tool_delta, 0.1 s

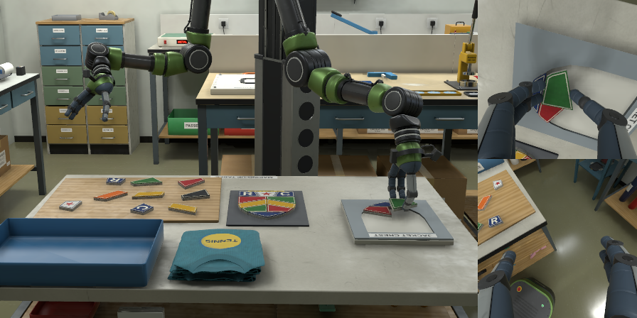R -488 437 2056, -30 76 -58, -87 2 49, 126, tips 0 -75 146, 12 74 147, -12 74 147. L 397 534 1510, -2 99 14, 13 14 -98, 38, tips 0 28 146, 12 -26 146, -12 -29 146. Base. Camera 1435, 0 27 96, 100 0 0

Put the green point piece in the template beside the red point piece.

R500501500500500500500 L501500504501500499486t500494499i500502500m500506499 B500500500
